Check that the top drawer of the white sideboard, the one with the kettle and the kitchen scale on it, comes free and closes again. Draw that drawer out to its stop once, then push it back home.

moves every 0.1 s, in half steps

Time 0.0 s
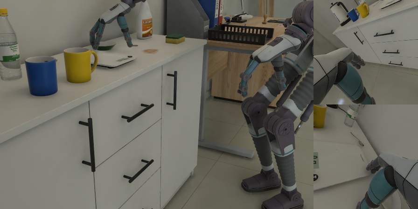C521 R455568601500600500404500471119t521486652i530630654m506630655e509494719 L584582506500600501595499530119t521513652i530370654m506370654e719554520

hold
L489500501501502506500t500497501i500503501m500504500
L475500502501508511500t500493501i500507501m500507500
L461500504502512517500t500490501i500510501m500510500
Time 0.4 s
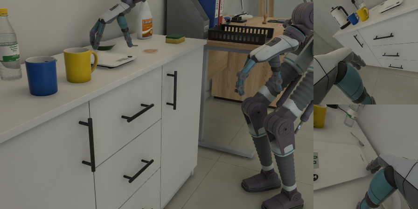C521 R455568601500600500404500471119t521486652i530630654m506630655e509494719 L580582506495600501596505526112t522508653i530376655m506375654e719555520

L448498504502516523500t500489500i500510500m500511500
L441500506503518528500t500490500i500510500m500511500
L435500506503518531500t500490500i500510500m500511500
L434502505503518531500t500489500i500510500m500511500
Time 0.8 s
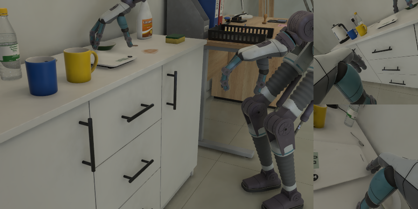C521 R455568601500600500404500471119t521486652i530630654m506630655e509494719 L565582507476597505596524513086t522496653i530389655m506389654e715558520

L434502505503520531500t500489500i500510500m500511500
L432502507503520531500t500488500i500511500m500511500e474504481
L432502507503520531500t500489500i500511500m500511500e471502476
L432502507505520532500t500490500i500511500m500510500e467496468
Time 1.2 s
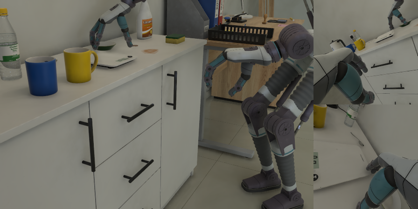C521 R455568601500600500404500471119t521486652i530630654m506630655e509494719 L550582509456589512590544499058t522482653i530403655m506403655e709558515

L432504507505520532500t500493500i500505500m500505500e463490460
L432506504503520531500t500498500i500504500m500504500e455496463
L432506504504518529500t500498500e444522490
L431506505504518529500t500499500i500503500e432560529
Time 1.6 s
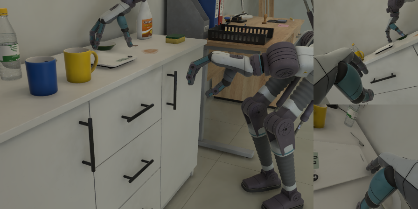C521 R455568601500600500404500471119t521486652i530630654m506630655e509494719 L534583511440577522577563488048t522477653i530408655m506408654e699559509

L431506508503518531500t500495499i500505499m500503499
L431508508503520531500t499500500i500500499m499500500
L431508511503520531500t499500500i500498500m500499500
L436510512503518528500t500501500
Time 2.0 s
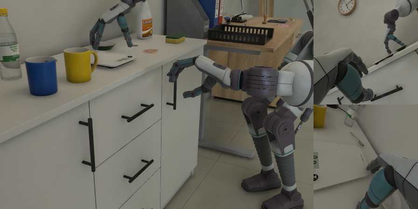C521 R455568601500600500404500471119t521486652i530630654m506630655e509494719 L519584514428561533557579480047t521476653i530409654m506408654e679577523

L443512513502516523500
L456510510500512518500
L470508509501508514500
L482506506501506508500
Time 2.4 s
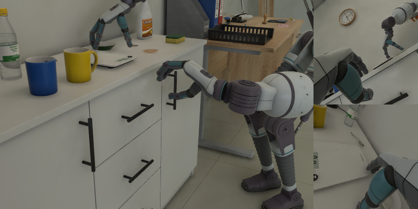C521 R455568601500600500404500471119t521486652i530630654m506630655e509494719 L510585517423550541544587477047t521475653i530408655m506408654e662584531

L493502502
hold
hold
L493514505t500498500i500502500m500502500
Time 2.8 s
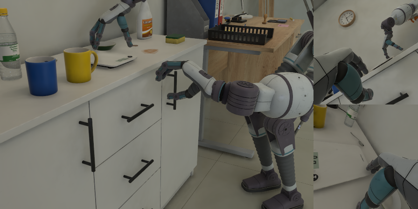C521 R455568601500600500404500472119t521486652i530630654m506630655e509494719 L509586517424550541544587476047t521475653i530408655m506408654e661584531

L484532510t500496500i500505500m500505500
L476548517t500496500i500505500e477508515
L469556519t500496500i500505500m500505500
L464560522t500497500
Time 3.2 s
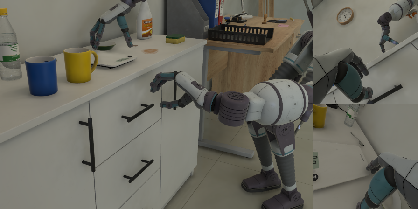C521 R455568601500600500404500471119t521486652i530630654m506630655e509494719 L503596520424550541544587476037t522471653i530414655m506414654e656586535

L458562525t500497500i500503500m500501500
L454562527500498497500t500501500i500501500m500501500
L453556529t500501500
L457546524t500495499i500504499m500502499
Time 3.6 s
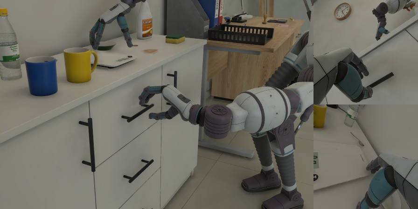C521 R455568601500600500404500471119t521486652i530630654m506630655e509494719 L493609527424550541544587477035t522470653i530416655m506415654e645588541

L462536521t500500501i500499500m500500501
L469526516t500499500i500501500m499500500
L477520512m500500501
L482512509t500496500i500503500m500504500e487498500
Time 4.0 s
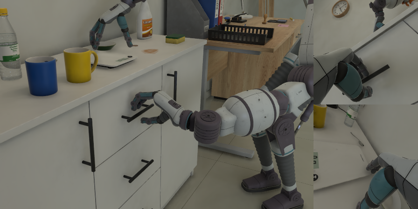C521 R455568601500600500404500471119t521486652i530630654m506630655e509494719 L487615530424550541544587477032t522469653i530417655m506416655e637588544

L489508507t500497500i500501500m500501500
Lt501490498i500506498m500503498
Lt500499500i500501500m500502500
Lt500498500i500502500m500502500
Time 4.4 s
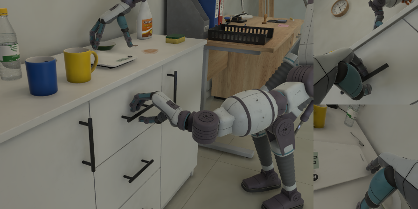C521 R455568601500600500404500471119t521486652i530630654m506630655e509494719 L486615531424550541545586477023t522463652i530421654m506419654e636588544

L500500500t500493498i500505499m500503499
Lt499500500i500501500m500501500
Lt499499501i500502501m500504501
Li500501501m500503501
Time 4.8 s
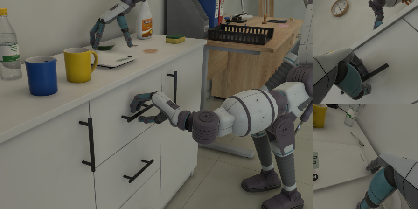C521 R455568601500600500404500471119t521486652i530630654m506630655e509494719 L486615531424550541545586477019t521461653i530423655m506422655e636588544

Lt500498501i500503500m500505500
Lt500496500i500505500m500505500
Lt500495500m500505500
Lt500495500i500504500m500505500
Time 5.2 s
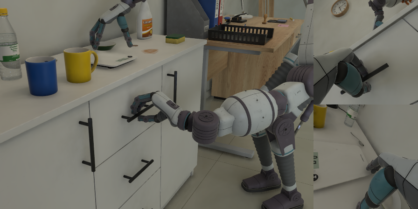C521 R455568601500600500404500471119t521486652i530630654m506630655e509494719 L486615531424550541545586477009t521457653i530428655m506428655e636588544

Lt500496500i500505500m500505500
Lt500496500i500505500m500505500
Lt500496500i500505500m500505500
Lt500496500i500505500m500504500
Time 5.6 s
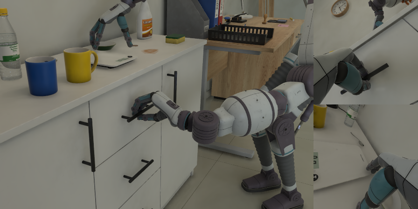C521 R455568601500600500404500471119t521486652i530630654m506630655e509494719 L486615531424550541545586477000t522452653i530432655m506434655e636588544

Lt500495500i500501500
Lt501491497i500507497m500502498
Lt502482493i499514494m501505497
Lt503476489i499518492m501507496
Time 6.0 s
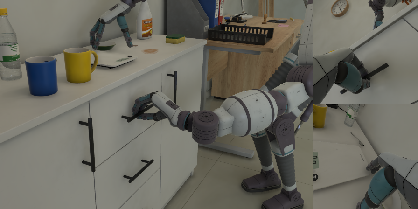C521 R455568601500600500404500471119t521486652i530630654m506630655e509494719 L486616531424551541545586477000t522448652i529434654m506437653e636588544

L501498498
L509498495t503477490i500518492m500506497
L519496490
L530496483
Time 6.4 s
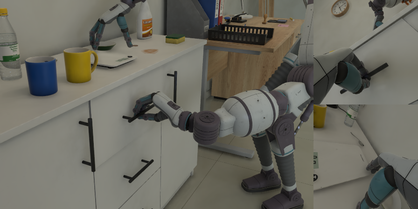C521 R455568601500600500404500471119t521486652i530630654m506630655e509494719 L487616530424551541545586477000t522448652i531434654m506438653e636588544

L545496477
L561496467
L570496462
L578496458
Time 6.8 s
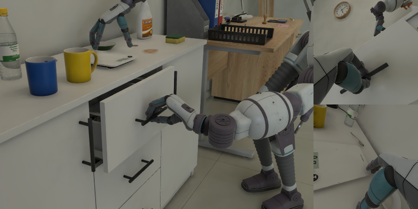C521 R455568601500600500404500471119t521486652i530630654m506630655e509494719 L500616523424551540545586477000t522448652i531435654m506438653e645589542

L587496455
L592496451
L595496451
L593496453
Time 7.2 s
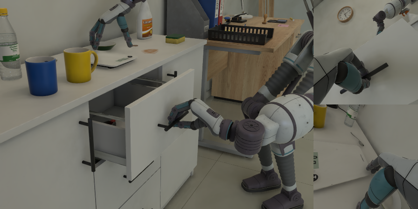C521 R455568601500600500404500471119t521486652i530630654m506630655e509494719 L519616513424551540545586477000t522448652i531435654m506438653e659588540

L591496453
L589496454
L589496454
L582496456
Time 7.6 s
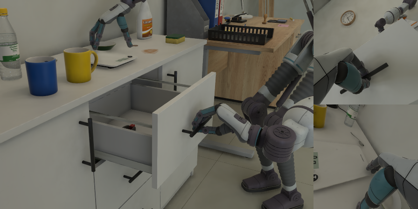C521 R455568601500600500404500471119t521486652i530630654m506630655e509494719 L538616503424551540545586477000t522448652i531435654m506439653e672586538

L572496463
L557496472
L545496477
L534496484
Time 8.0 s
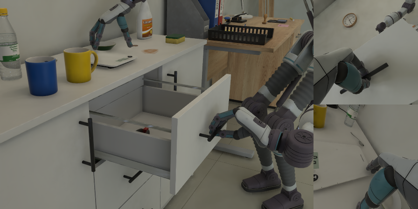C521 R455568601500600500404500471119t521486652i530630654m506630655e509494719 L549616497424550540545586477000t522448652i531435654m506439653e679584537

L523496491
L512496495
hold
hold
L503496500
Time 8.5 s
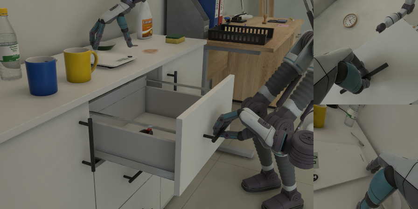C521 R455568601500600500404500471119t521486652i530630654m506630655e509494719 L551616496424550541545586477000t521448652i531435654m506439653e680583536

L507496498
L511496496
L512496495
L512496495
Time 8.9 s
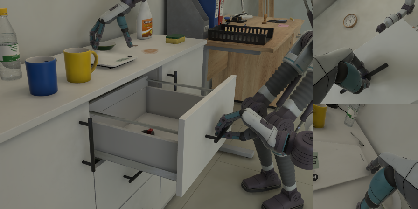C521 R455568601500600500404500471119t521486652i530630654m506630655e509494719 L553616495424550541545586477000t521448652i531435654m506439653e681583536

L512496495
L512496495
L512496495
L512496495
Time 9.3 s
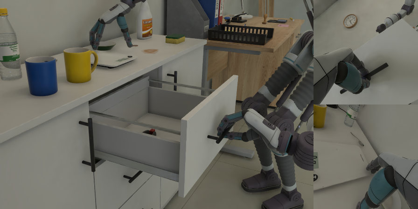C521 R455568601500600500404500471119t521486652i530630654m506630655e509494719 L554616494424550541545586477000t521447652i531435654m506438653e682583536

L516496493
L502498501
hold
L503496500
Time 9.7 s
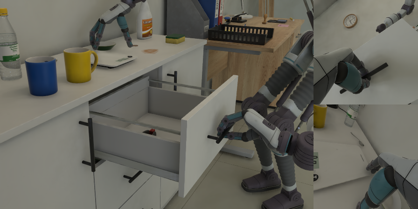C521 R455568601500600500404500471119t521486652i530630654m506630655e509494719 L554616494424551541545586477000t521447652i531435654m506439653e682583536

Li498517493
L503496500
hold
L497496503
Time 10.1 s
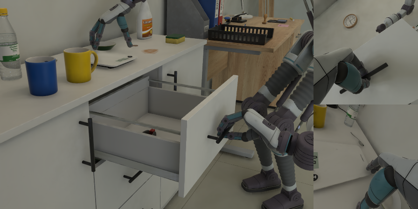C521 R455568601500600500404500471119t521486652i530630654m506630655e509494719 L554616494424551541545586477000t521447652i530435654m506439653e682583536

L489496507
L476496514
L459496521
L446494528
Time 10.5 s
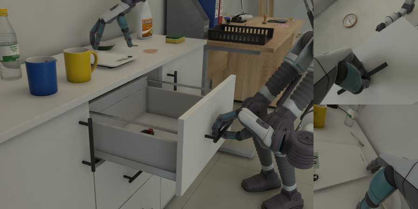C521 R455568601500600500404500471119t521486652i530630654m506630655e509494719 L549616497424550541545587477000t521448652i529436654m506440652e679584537

L434494536
L423494540
L415494544e452512507
L411494548e450510508
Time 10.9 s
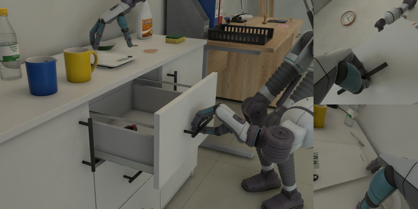C521 R455568601500600500404500471119t521486652i530630654m506630655e509494719 L533616506424550541544587477000t521448652i529436654m506440652e670587539

L408494549e444510511
L408494549t503480492i500514494e440510513
L408494549t502488495i500509497m500501500e440508513
L411494548t501495498i500503499m500498501e440506513
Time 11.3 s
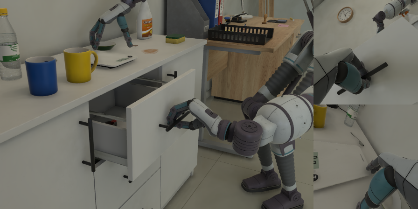C521 R455568601500600500404500471119t521486652i530630654m506630655e509494719 L513616516424550541544587477000t521449652i531437654m506440652e657589542

L412494547t500502500i500498500m500496502e439506514
L416496545e440504513
L422498542e443500513
L434498536t501489496i499505498m500502499e449498512
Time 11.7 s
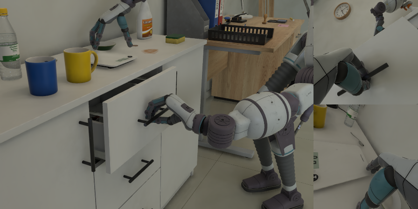C521 R455568601500600500404500471119t521486652i530630654m506630655e509494719 L496615526424550541544587477000t521452653i531436654m506436654e644589545

L445500530t503479492i499511495m500506497e457498511
L457500524t503474490i499515494m500507496e467500509
L468498517e476500507
L476494514e482498503
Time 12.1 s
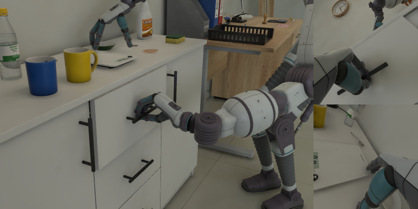C521 R455568601500600500404500471119t521486652i530630654m506630655e509494719 L487616530424550541544587477000t521449652i532439653m505440652e636589547

L481494510m501504498e487498503
L486496507t504477491i497513494e492498501
L491496505
L493496502
